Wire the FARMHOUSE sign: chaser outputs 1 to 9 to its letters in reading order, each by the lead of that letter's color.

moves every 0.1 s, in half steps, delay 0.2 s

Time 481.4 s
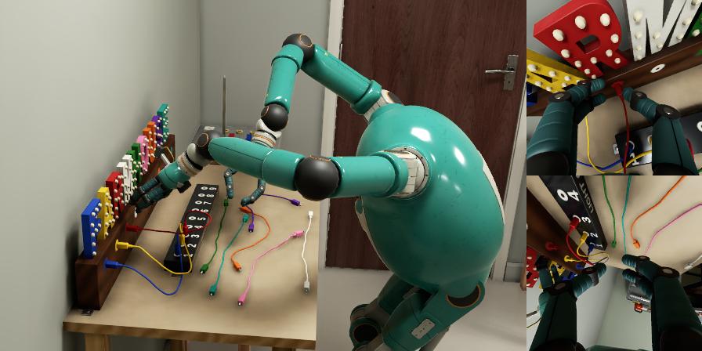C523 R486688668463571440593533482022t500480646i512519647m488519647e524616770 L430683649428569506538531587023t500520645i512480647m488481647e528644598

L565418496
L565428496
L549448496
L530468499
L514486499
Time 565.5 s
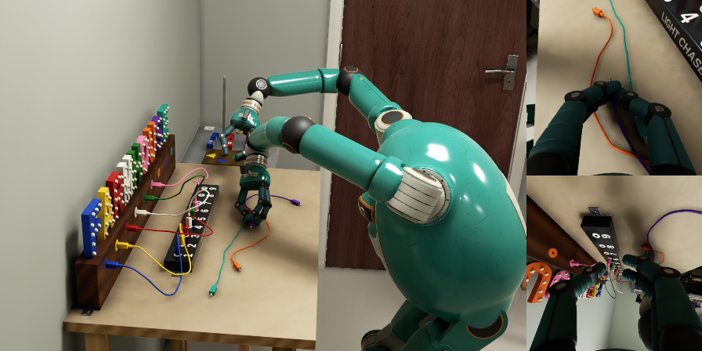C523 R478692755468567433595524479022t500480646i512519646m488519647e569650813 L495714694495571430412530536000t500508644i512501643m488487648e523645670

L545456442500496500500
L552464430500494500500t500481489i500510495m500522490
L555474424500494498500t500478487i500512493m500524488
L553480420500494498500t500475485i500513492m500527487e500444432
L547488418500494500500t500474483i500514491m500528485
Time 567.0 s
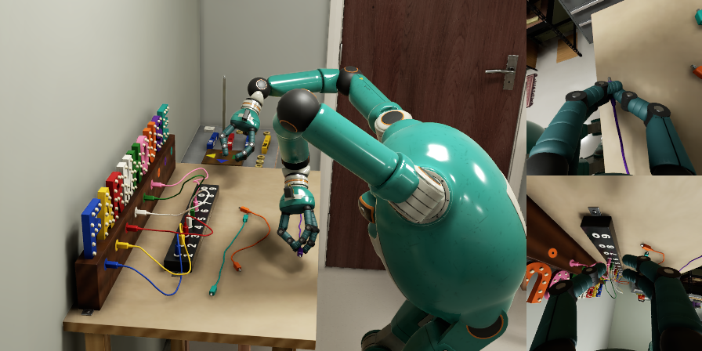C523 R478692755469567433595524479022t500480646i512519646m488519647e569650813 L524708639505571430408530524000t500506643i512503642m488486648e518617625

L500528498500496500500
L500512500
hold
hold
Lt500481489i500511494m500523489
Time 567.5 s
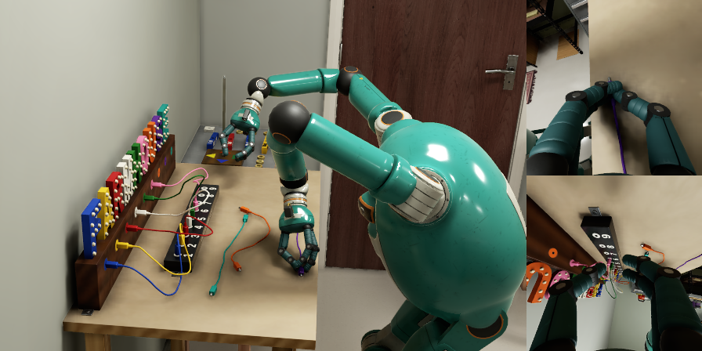C523 R478692755468567433595524479022t500480646i512519646m488519647e569650813 L525718637507571430407530521000t500506643i512503642m488486648e514623626

L500498502t500493497i500504498m500508497
Lt500501500i500499500m500499500
L500500500t500502500i500498500m500498500
Lt500503500i500497500m500497500
L500498500t500503500i500496500m500497500
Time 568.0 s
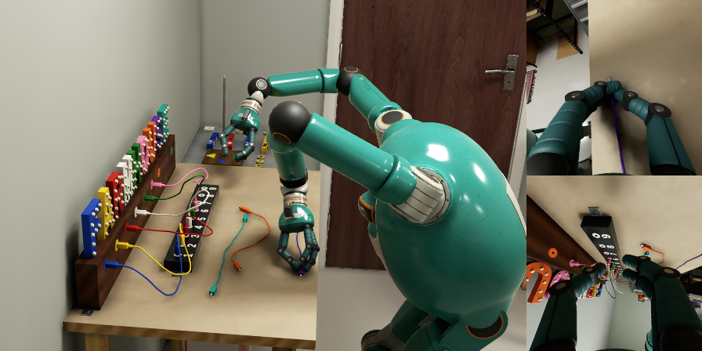C523 R478692755468567433595524479022t500480646i512519646m488519647e569650813 L525718637507571430407530521000t500508644i512501643m488484648e514623626

L498482504t500508501i500485502m500494499
L493464507t500508501i500484503m500497499
L491456509t500507501i500486503m500499499
L491458507t500504501m500501499
L496474504i500496501
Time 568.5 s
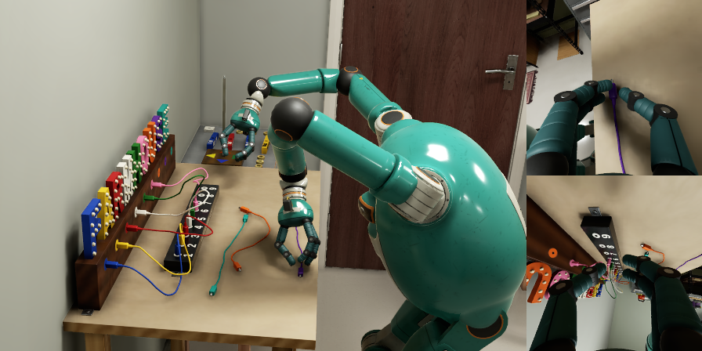C523 R478692755469567433595524479022t500480646i512519646m488519647e569650813 L524713638507571430407530521016t500517645i512487645m488479647e516621625

Lm500501500
Lt500501500
hold
R500500500500500502500 L498500502
R502500498505498506500 L492494505500496500500
R503502492511494511500 L481486510500492500500
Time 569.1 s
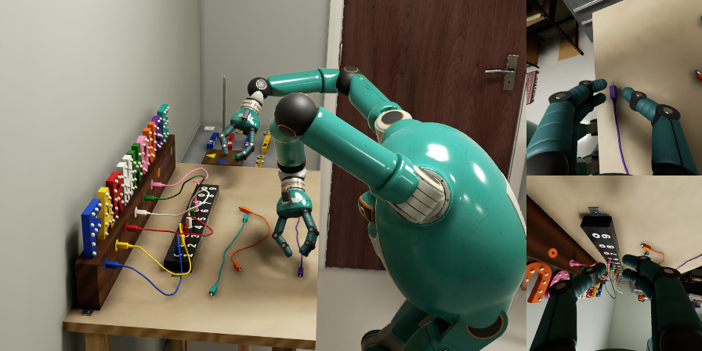C523 R478692755468567433595524479022t500480646i512519646m488519647e569650813 L523709639507571430407530521021t500520645i512482646m488481647e517618623

R505502484521492516500 L464472521500486500500
R506504478526490520500 L449460532500482500500
R508504475530488521500 L434450540500480500500
R511504471530488521500e500484496 L428446544500480500500e502500528
R511506469530488521500 L430448542500480502500
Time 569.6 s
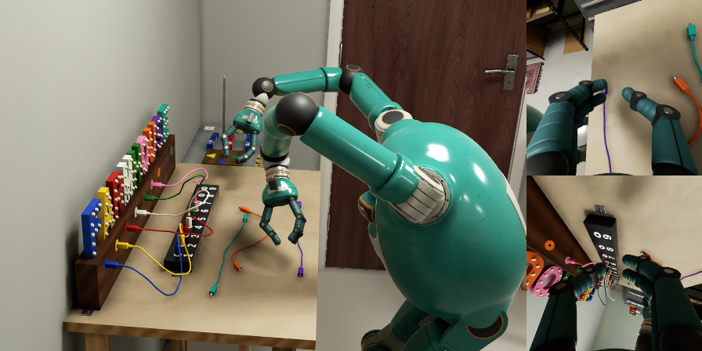C523 R479693752463573442592539491022t500480646i512519646m488519647e570649813 L514702644515571431405530510022t500520645i512482646m488481647e517618624

R511506469531488519500 L441454535498482502500
R511506469531486517500 L458468524498486500500
R511504469533486517500 L475482516500490500500
R511506471533486515500 L489492507500494500500
R511506471533486515500
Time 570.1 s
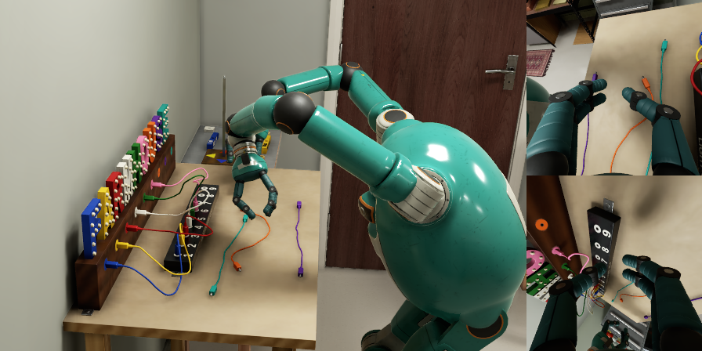C523 R481694744455580460583554515022t500480646i512519646m488519647e568646812 L499690654526571435405530495022t500520645i512482646m488481647e517620631

R511506469533484513500 L500500500
R509506469535484511500
R509506469535484509500
R511508469533486509500
R511506471533484509500
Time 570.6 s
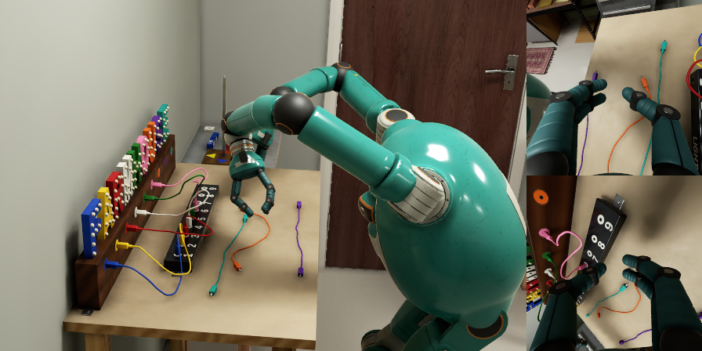C523 R484696736449583479572555543022t500480646i512519646m488519647e560645809 L499689654527571435405530493022t500520645i512482646m488481647e517620632

R511506471536484507500
R509506469536484505500e444488455
R509508469536486503500
R509506469536486503500
R511506469536484501500
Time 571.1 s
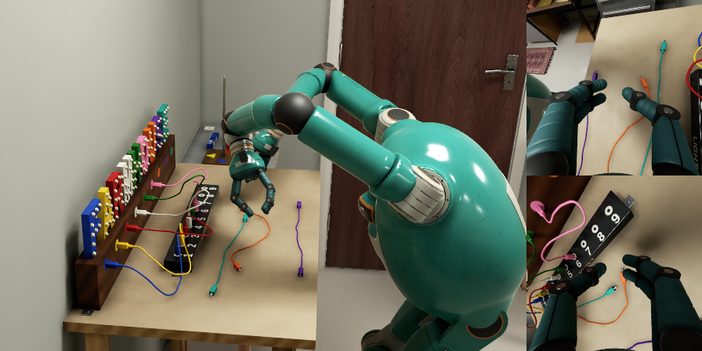C523 R486697728445583498560541569022t500480646i512519646m488519647e547644800 L499689655527571435405530493022t500520645i512482646m488481647e517620632

R511506471536484499500
R509506471536486499500
R509508469536486497500
R509508469537486495500
R508514475537486495500
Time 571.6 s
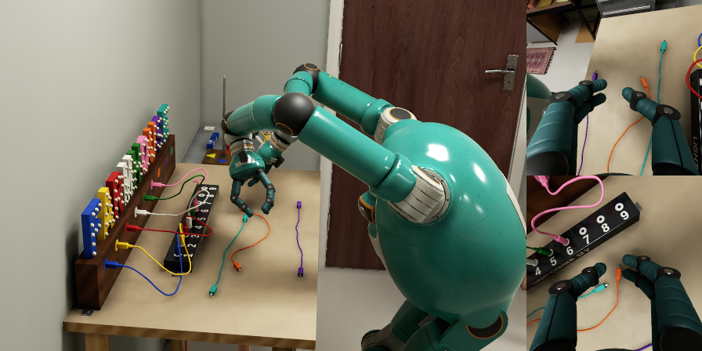C523 R489699721443580518549515586022t500480646i512519646m488519647e533642785 L499689654527571435405530493022t500520645i512482646m488481647e517620632

R508524479535488495500e468486431
R505538484535488493500e474474424
R503546490535488491500e479474422
R500540496529490492500e485484442
R500528500519494494500e492490455
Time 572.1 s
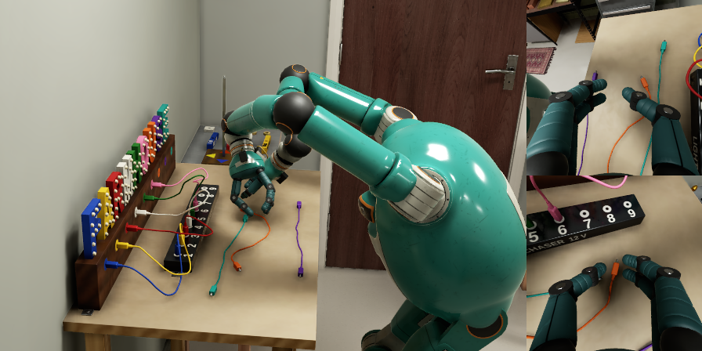C523 R491706715444574538538483591022t500480646i512519646m488519647e523638766 L499689654527571435405530493022t500520645i512482646m488481647e517620632

R500514500510498497500
hold
hold
hold
R500512504
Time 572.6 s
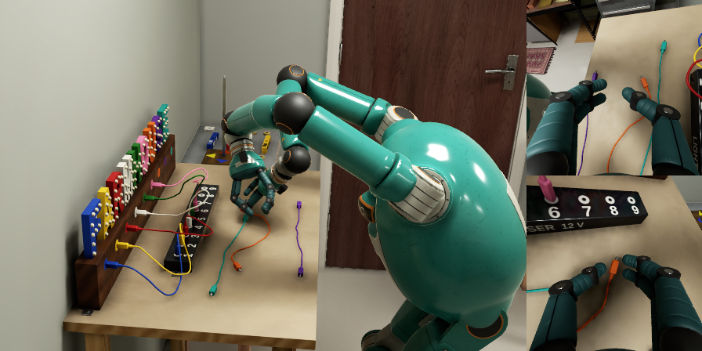C523 R491711715445570545534470589022t500480646i512519646m488519647e520635755 L499689654527571435405530493022t500520645i512482646m488481647e517620632

R499524508
R499530508
R499528506
R500522504
R500516502
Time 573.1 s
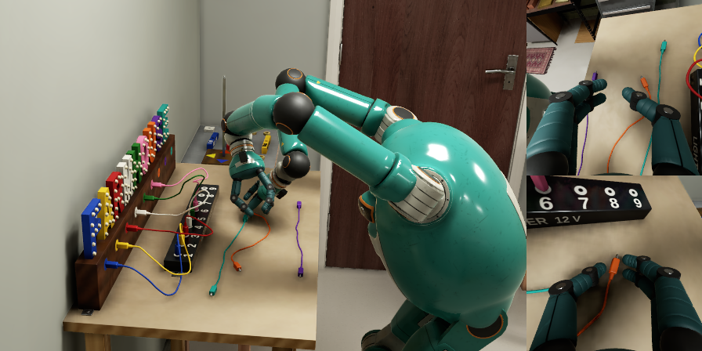C523 R491716716445571545534470589022t500480646i512519646m488519647e520638756 L499690654527571435405530493022t500520645i512482646m488481647e517620632

R500510500
R500508500500498498500
Rt500497501
R502508502t500496501
Rt500502501i500496500m500496500
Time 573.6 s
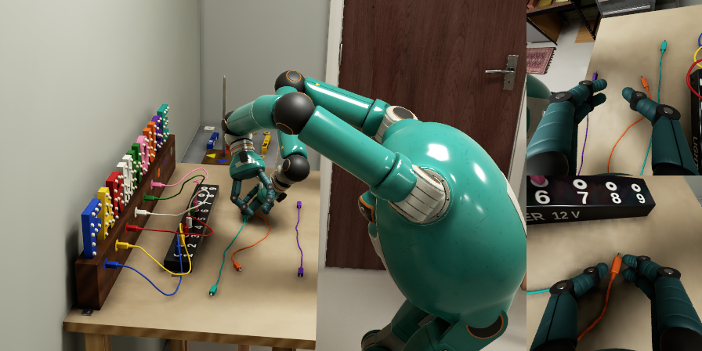C523 R490717716444571544534471589020t500483645i512519646m488519647e519640756 L499689654527571435405530493022t500520645i512482646m488481647e517620632

R500504504t500503501i500495500m500495500
R498502504t500503501m500495500
Rt500504500i500495500m500495500
Rt500505500i500495500m500495500
R498500500t500505500i500495500m500495500
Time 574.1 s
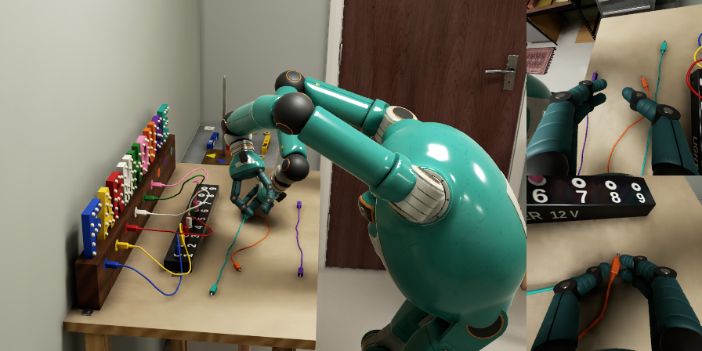C523 R490718717445571544533470589011t500486646i512515646m488515647e519640757 L499690655527571435405530493022t500520645i512482646m488481647e517620632

Rt500499500i500495500m500499500
Ri500495500m500500499
Ri500495500
Rt500502499i500500499m500497499
Rt500514494i500492496m500488496
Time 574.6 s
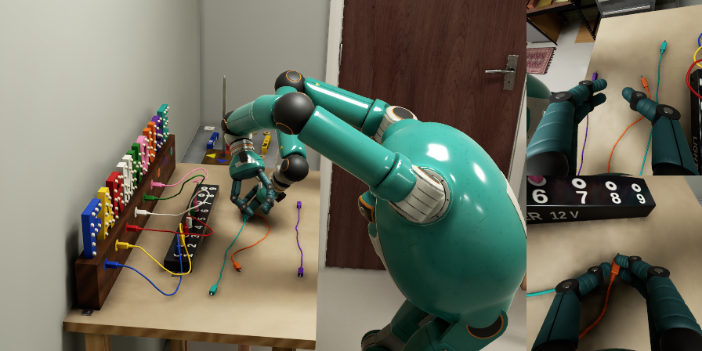C523 R490718717445571544533470589006t500487646i512508647m488513647e519640756 L499689654527571435405530493022t500520645i512482646m488481647e517620632

Rt500525487i500484491m500480491 L498502500
R500492500t500530481i500479488m500474486 L491510493
R500484500t500526483i500485491m500472485 L481520484
R500470500496502502500t500524485m500471485 L466538471
R502462500490506503500i500488493 L453556460
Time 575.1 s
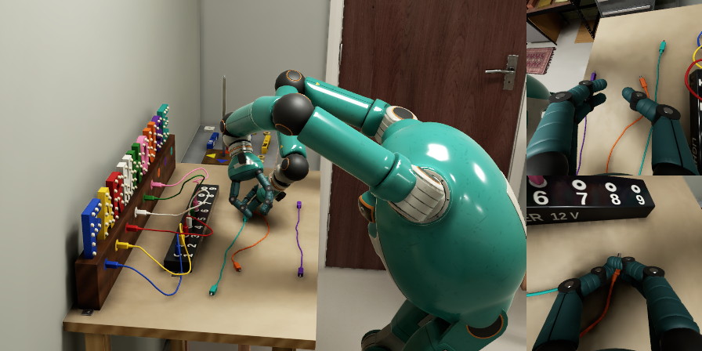C523 R490717717445571544533470589000t500494643i512498642m488514647e519640756 L497691654527571435405530493022t500520645i512482646m488481647e516621632

R502464500479510508500 L448566455
R504474498471512512500m500470484 L451566460
R506486501467514511500 L466554473
R506494501467514509500 L481540484
R506496499465516509500 L493526493
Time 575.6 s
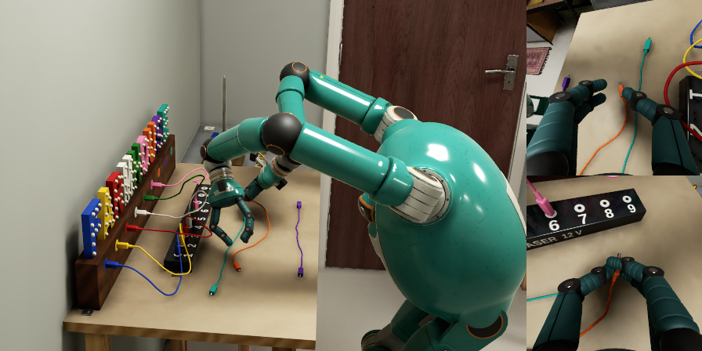C523 R491709717443574536541488590000t500494643i512498641m488513647e523635763 L485706644528571435405531493022t500520645i512482646m488481647e511631629

R506496499465516507500 L498516498
R506496499465516507500 L500506502
R506496499465516505500
R508496499466516503500
R508496499466516503500
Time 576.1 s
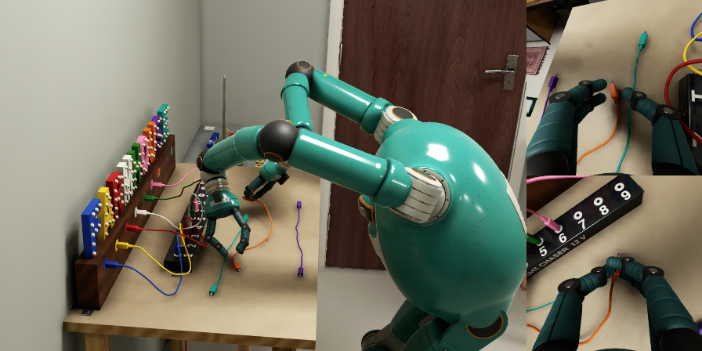C523 R492707716442579519554520582000t500494643i512498641m488513647e527637775 L484711642527571435405530493022t500520645i512482646m488481647e509635629

R506496499464516503500t500523486
R506498499464516501500
R506498499466518499500
R506496499466518499500e527506536
R506496499464516497500
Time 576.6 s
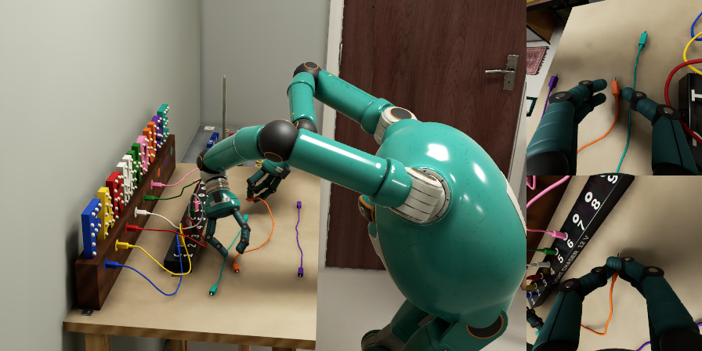C523 R494707715442581502564545562000t500494643i512498641m488513647e533641786 L484711642527571435405530493022t500520645i512482646m488481647e509635629

R506496499464516495500t500523487m500469483
R506496499466516495500
R506496499466518495500
R506496499466518493500
R506496499467516491500
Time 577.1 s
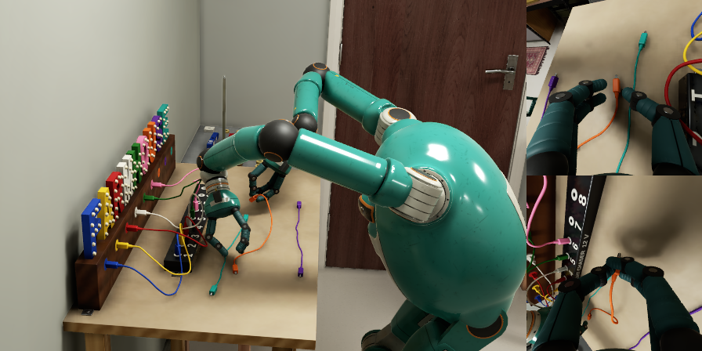C523 R496705714444581484574558534000t500493644i512497641m488513647e541643795 L484711642527571435405530493022t500520645i512482646m488481647e509635629

R506498499467516489500
R504496498465516489500
R506496499465516487500
R506496499467516487500
R506498499469516485500
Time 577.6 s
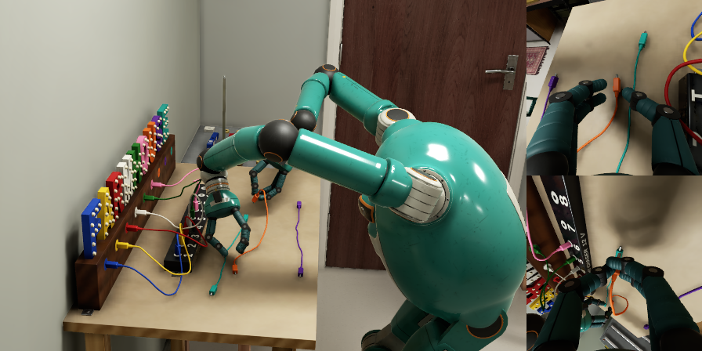C523 R497704713447579467582557503000t500493644i512497641m488513647e549646803 L484711642527571435405530493022t500520645i512482646m488481647e509635629

R504498498467514485500
R504496498467514483500
R504498500469514483500t500523487m500468482
R502498500475512486500
R502498500483508490500
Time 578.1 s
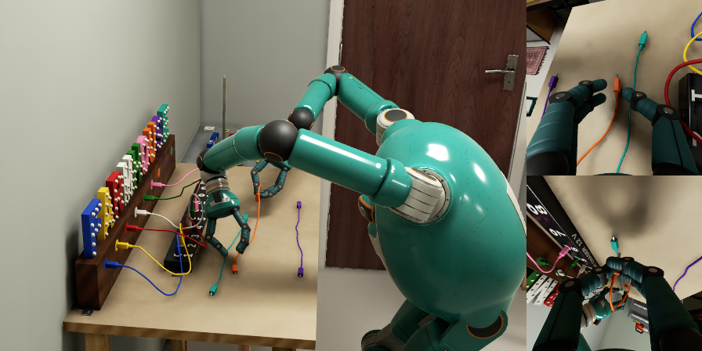C523 R499703713453574451588541477000t500493644i512497641m488513647e557648808 L484711642527571435405530493022t500520645i512482646m488481647e509635629

R500500500490504495500
R500500500
hold
hold
L503506490500502500500
L504514482500506500500
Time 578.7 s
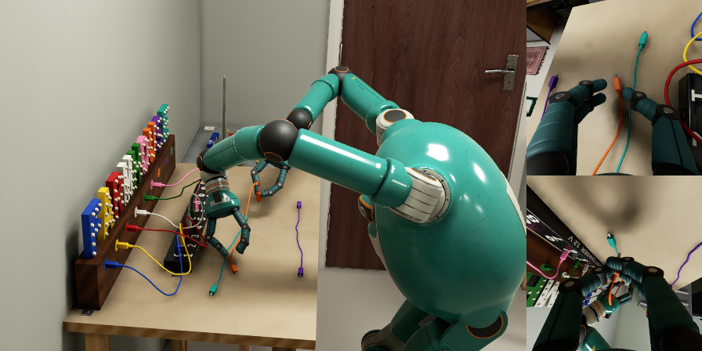C523 R499703713455571446589532468000t500493644i512497641m488513647e560649810 L484711642527571435405530493022t500520645i512482646m488481647e509635629

L504524480500510500500
L501530486500514500500
L501526492498512500500
L500518498500508500500
Rt500522487m500467481 L500510500500504500500
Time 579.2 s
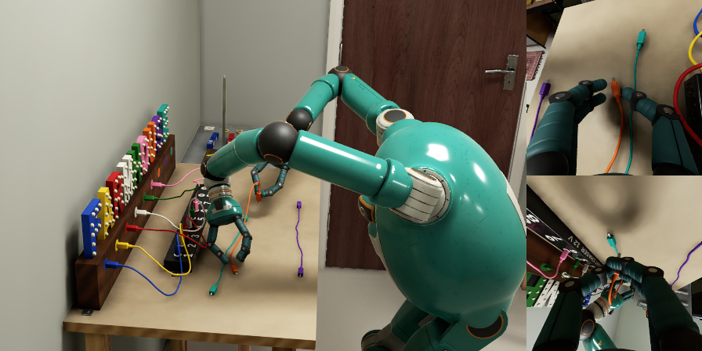C523 R499703713455571446589532468000t500493644i512497641m488513647e560649810 L484716639523571433405530500022t500520645i512482646m488481647e509636626

L500506500
hold
L502504500
Lt500501501
hold
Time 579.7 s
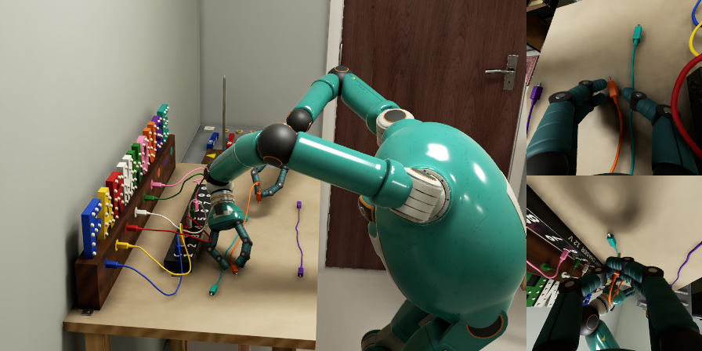C523 R499703713455571446589533468000t500493644i512497641m488513647e560649810 L484718639520571432405530503021t500519645i512482646m488481647e508637626

Lm500502500
L502504498t500496501i500504501m500506500
L502502496t500496500i500504500
L503502494t500495500i500505500m500506500
Lt500495500i500506500m500506500
L500502500t500495500i500505500m500506500
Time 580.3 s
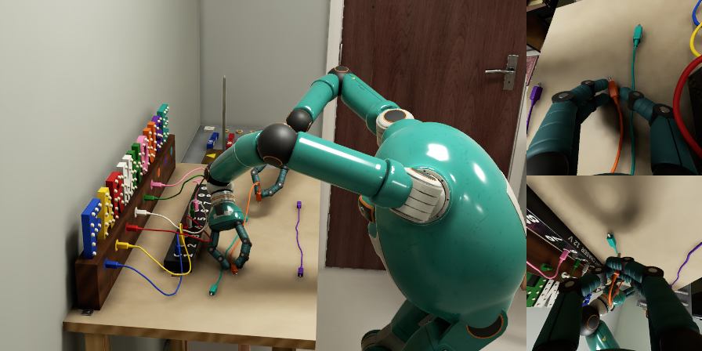C523 R499703713455571446589532468000t500493644i512497641m488513647e560649810 L485718638520571432405530503013t500516645i512485647m488486647e509637626

R500500500 Lt500500501i500505500m500503500
Rt500522488m500467480 Lt500501500i500506500m500501499
Li500505500
Lt500497499i500501499m500504498
Lt500485494i500508495m500514495
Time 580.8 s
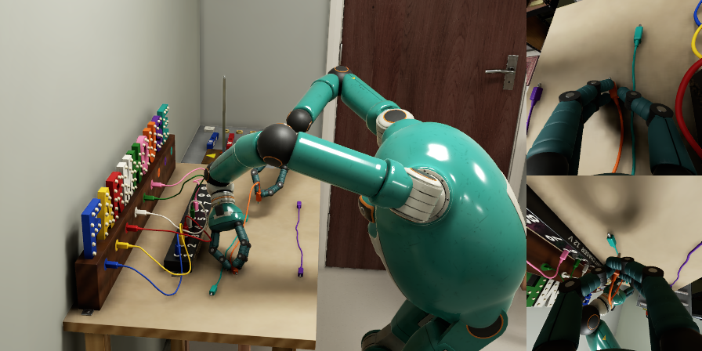C523 R499703713455571446589533468000t500493644i512497641m488513647e560649810 L485718638520571432405530503006t500513646i512492647m488488648e508637626

L500500500t500474486i500516490m500522490
L500492500t500474485i500517491m500525488e504490504
R500496500 L500482500t500479488i500511495
R502492500 L502458502502502500500t500486493i500504499m500522490
R504488502 L504434504504506500500t500491496i500500501m500518492
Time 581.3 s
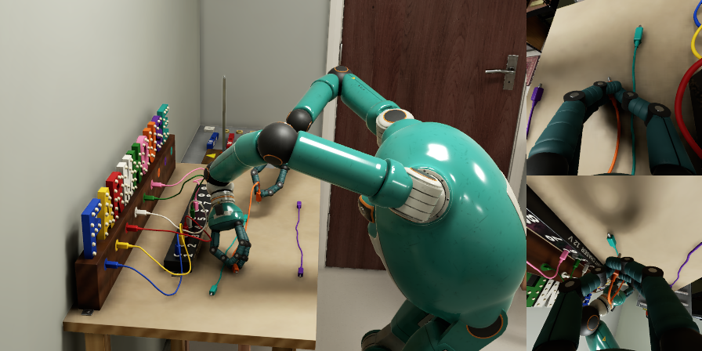C523 R499703713455571446589532468000t500493644i512497641m488513647e560649810 L485717638520571432405530503000t500507644i512502642m488487648e509636626

R508484505 L505418514508512501500
R513482507500498498500 L510414527512518499500t500488494i500502499m500517493
R519484512 L515424539516524499500
R523484516498498500500 L516438550516526499500
R523484518498498500500 L513450555514526499500
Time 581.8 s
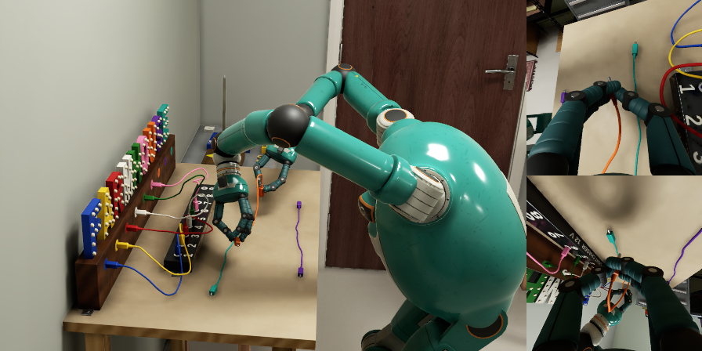C523 R502699714456571445590532469000t500493644i512497641m488513647e563647810 L486699642513576436406529516000t500508644i512501643m488487648e514624623

R520484520498496498500 L509456557514526499500
R516482521 L507458559514526499500e519474514
R512482523 L505460561514526501500e519476516
R510484525500498500500 L501462562514528503500e515480517
R504486526498496500500 L495464560514528503500e513484517
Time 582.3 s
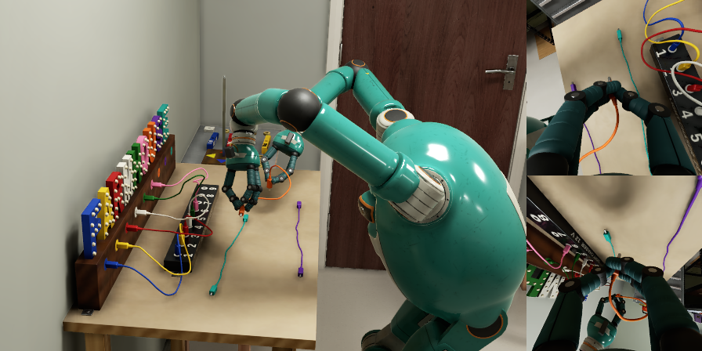C523 R507695719457571444590531470000t500493644i512497641m488513647e573644813 L489686657498584446413525542000t500508644i512501643m488487648e519615624

R496488528 L491468559512528503500
R492490527500498498500 L489472561512528503500
R488488527500498498500 L487472563512528505500
R482490525498498500500t500522488m500467479 L483474561510528505500
R478494524498498500500 L479476560510528505500
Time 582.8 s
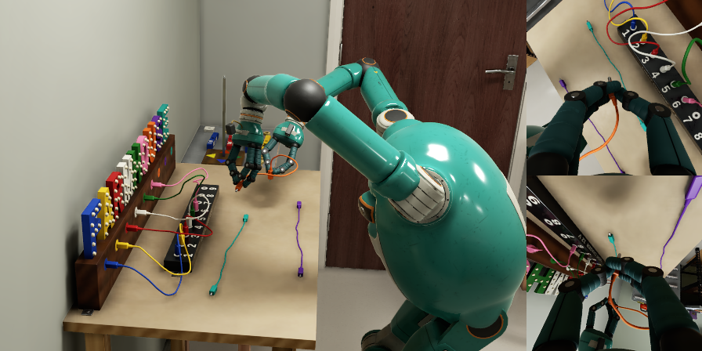C523 R507691726459571442591530472000t500493644i512497641m488513647e581643815 L486677674483590459427516566000t500508644i512501643m488487648e522612629

R476496524500498500500 L475480562509530507500
R474496522500498500500 L473482560507530507500
R472496522500498500500 L469484562507530509500
R470498521498498500500 L467486559507528509500
R468500519 L465488559507528509500
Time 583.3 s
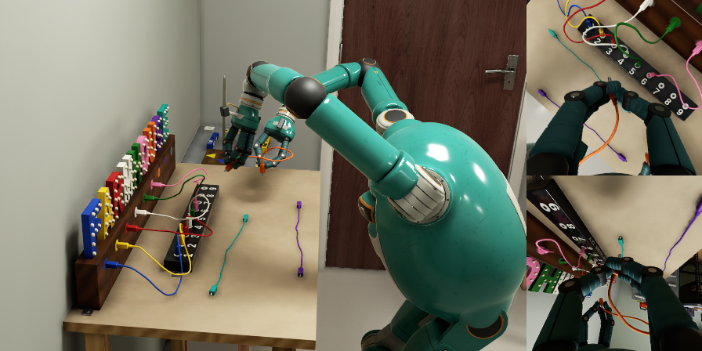C523 R500690733460570441592530474000t500492645i512496641m488512646e582643815 L480671691469591473447507584000t500508644i512501643m488487648e523612636

R468500519500498500500 L461492559507528511500
R466498519500498500500 L457494557505528510500
R466500519500498498500 L457496557505530510500t500486493i500503498m500518492
R464502519500498500500e476500494 L455496556505530512500t500487494i500502499m500517493
R464502517498498500500e478498494 L453498554503528514500t500486493i500503498m500518492
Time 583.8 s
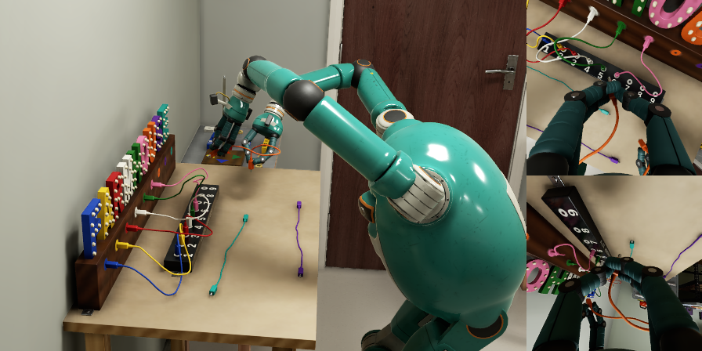C523 R492689738462570440593529476000t500492645i512496641m488512646e577644814 L469669707456589488470498595000t500508644i512501643m488487648e522616644

R464500517498498500500 L451500554503528514500t500483491i500505497m500521491
R462502517 L447512556503528514500t500485492i500504498m500520492
R460502517500498500500 L443526553503528514500t500484491i500505497m500521491
R462504517 L441544553503526516500t500481489i500507496m500524489
R460504517500498500500 L439562551503526516500t500478487i500510495m500526487
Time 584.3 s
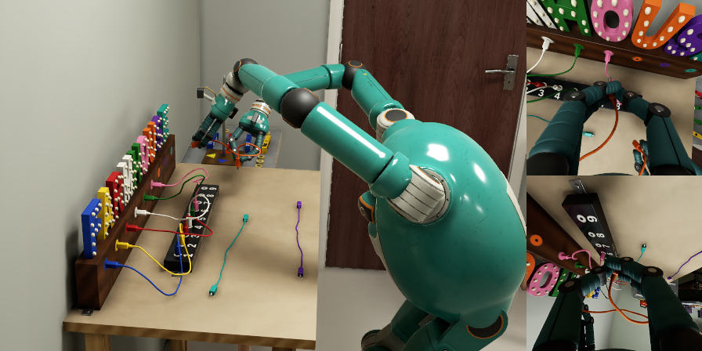C523 R482690742464570438593528477000t500492645i512496641m488512646e571645813 L455670723445583504497493600000t500508644i512501642m488487648e521624653

R465504515 L444574547500526518500t500476486i500511494m500529486
R469506511498498500500 L448576540500526518500t500474483i500513492m500531483
R479508508 L460572527500526518500
R488510505500498500500 L475570516500526520500i500512493
R494510501500498500500 L485556507500522518500t500475484
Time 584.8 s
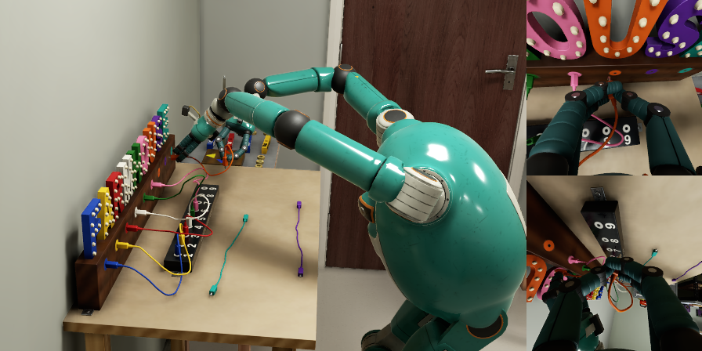C523 R473691746466569437594527479000t500492645i512496641m488512646e563648811 L440687736436574519522494597000t500506643i512503642m488487648e518640661

R498508500 L494540501501516512500t500480489i500508496m500527487e490502479
L498520500501510508500t500486493i500503499m500523490
R500502502 Lt500491496i500500501m500519492
hold
Lt500489495i500501499
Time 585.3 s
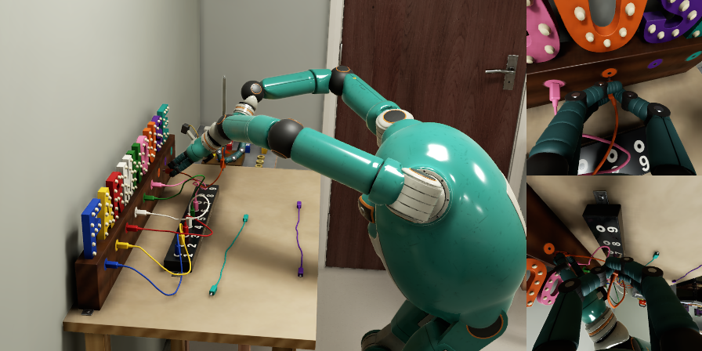C523 R472693747466569436594527480000t500492645i512496641m488512646e562649810 L437698737431566530537497593000t500507644i512502642m488487648e515644657

hold
L498500502500498498500
L492502505499490492500
L487504509499488490500
L489506507501492494500
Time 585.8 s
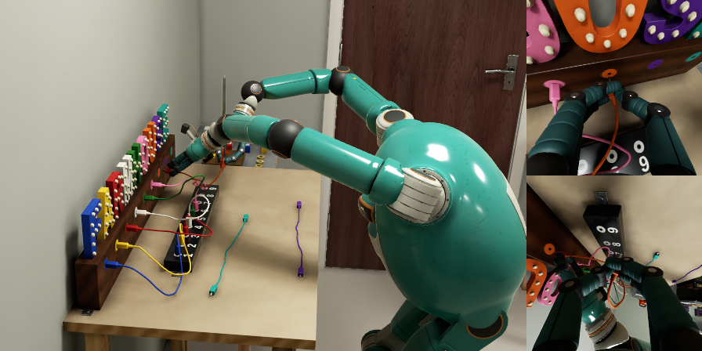C523 R472693747466569436594527480000t500492645i512496641m488512646e562649810 L437698737431566529536497593000t500508644i512501643m488487648e515644657

L492506501
L494508501
L494506501
L494502501
L490498501
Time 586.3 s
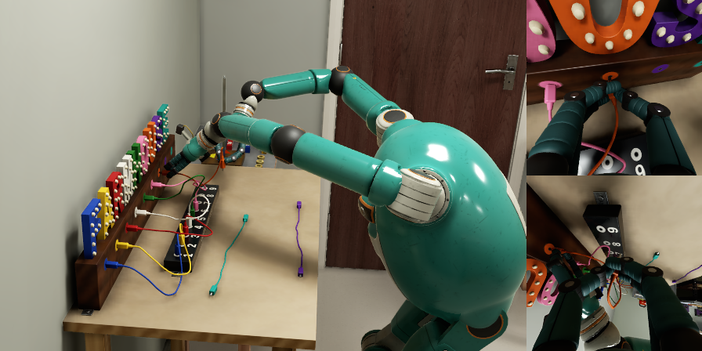C523 R472693747466569436594527480000t500492645i512496641m488512646e562649810 L434700738432569525531495595000t500508644i512501642m488487648e517650663

L486498501
L484498499t500486493i500504498m500521491
L486502499t500483491i500506497m500523489
Lt500480489i500509496m500526488
Lt500478486i500510494m500528486
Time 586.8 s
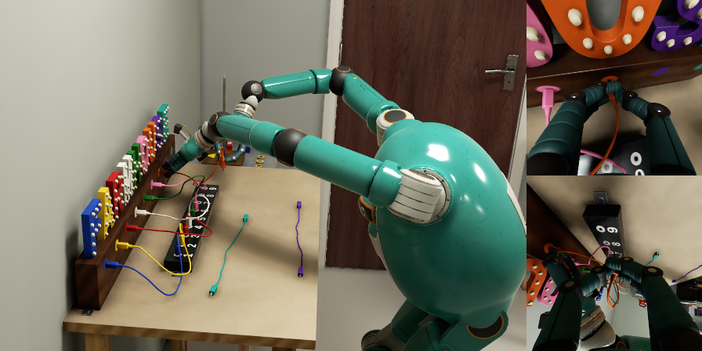C523 R472693747466569436594527480000t500492645i512496641m488512646e562649810 L433699739433569525531495595000t500507644i512501642m488487648e518653665

Lt500475484i500512493m500530484
L488500495t500474483m500531483
L482500494t500475484
L477502492i500511493
L479506492
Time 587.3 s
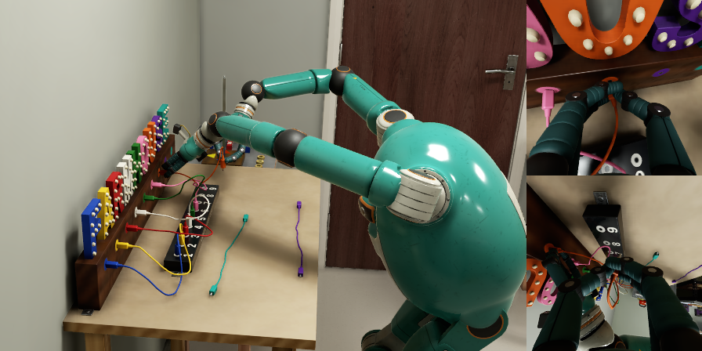C523 R472693747466569436594527480000t500492645i512496641m488512646e562649810 L432700739433569525531495595000t500506643i512504641m488487648e518653666

L479504490
L479500490t500474484m500530485
L481498490
L483500490
L489500493
